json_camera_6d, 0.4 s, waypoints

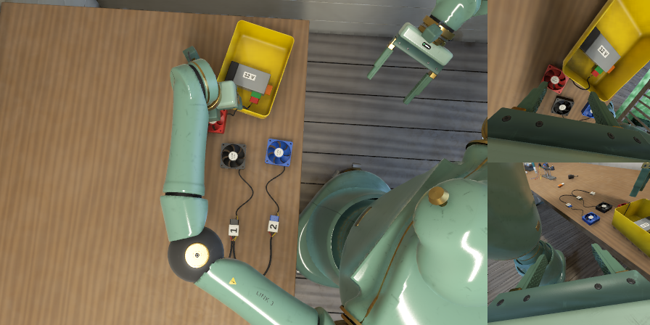R 317 -165 925, -50 72 48, -83 -56 -3, 85. L -54 -123 954, 16 6 99, 98 -12 -15, 78. Camera 1041, -1 -8 -100
{"right": {"position": [0.317, -0.165, 0.925], "rotation": [-0.250, 0.409, -0.878, -0.827, -0.561, -0.026], "gripper": 0.085}, "left": {"position": [-0.054, -0.123, 0.954], "rotation": [-0.108, -0.991, 0.082, 0.981, -0.119, -0.150], "gripper": 0.078}}

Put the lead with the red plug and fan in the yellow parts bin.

{"right": {"position": [0.317, -0.166, 0.925], "rotation": [-0.250, 0.409, -0.878, -0.827, -0.561, -0.026], "gripper": 0.085}, "left": {"position": [-0.077, -0.107, 0.965], "rotation": [0.143, -0.985, 0.094, 0.966, 0.118, -0.229], "gripper": 0.078}}
